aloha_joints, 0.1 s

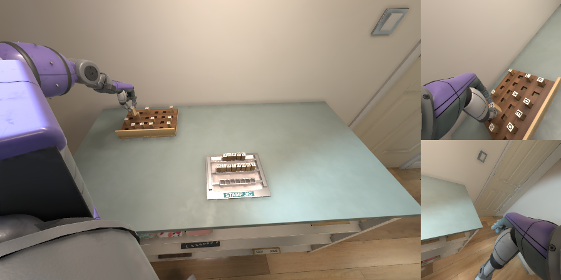R joints 18 121 17 131 86 -53 59, 440 -261 317, 0 0 -100, 100 0 0, 96, tips 15 -12 123, 21 106 124, 4 106 125, -13 107 122. L joints 103 111 -102 83 99 -29 -3, 298 689 114, 0 1 -100, -88 -47 0, 2, tips 15 -35 124, 16 -59 125, 7 -44 65, -10 -41 57. Torso joints 425. Base. Head 46 47. Camera 144 57 525, 47 49 -74, 72 -69 0
[1.791, 1.931, -1.778, 1.454, 1.736, -0.504, -0.046, 0.02, 0.015, -0.035, 0.124, 0.016, -0.059, 0.125, 0.007, -0.044, 0.065, -0.010, -0.041, 0.057, 0.321, 2.105, 0.303, 2.293, 1.499, -0.917, 1.037, 1.00, 0.015, -0.012, 0.123, 0.021, 0.106, 0.124, 0.004, 0.106, 0.125, -0.013, 0.107, 0.122, 0.425, 0.000, 0.000, 0.000, 0.804, 0.828]

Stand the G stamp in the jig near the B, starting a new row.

[1.912, 1.974, -1.831, 1.557, 1.947, -0.600, -0.506, 0.00, 0.015, -0.043, 0.122, 0.017, -0.052, 0.123, 0.007, -0.044, 0.064, -0.010, -0.041, 0.057, 0.321, 2.105, 0.304, 2.292, 1.498, -0.916, 1.037, 1.00, 0.015, -0.012, 0.123, 0.021, 0.106, 0.124, 0.004, 0.106, 0.125, -0.013, 0.107, 0.122, 0.425, 0.000, 0.000, 0.000, 0.802, 0.828]
